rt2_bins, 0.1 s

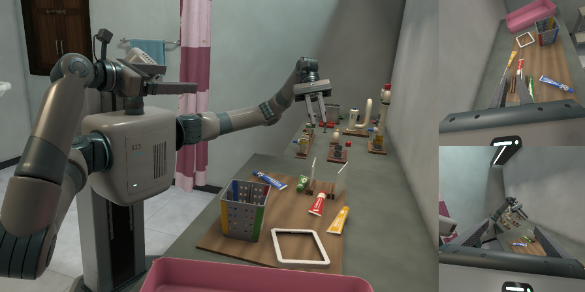R 346 -86 387, 14 99 -7, 96 -15 -23, 128. L 542 396 229, 51 -55 -66, -83 -50 -23, 26. Base. Camera 980 -693 486, -59 75 -30, 77 63 4

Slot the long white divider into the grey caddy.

0 128 128 128 128 128 128 0 142 123 121 131 136 116 204 128 128 128
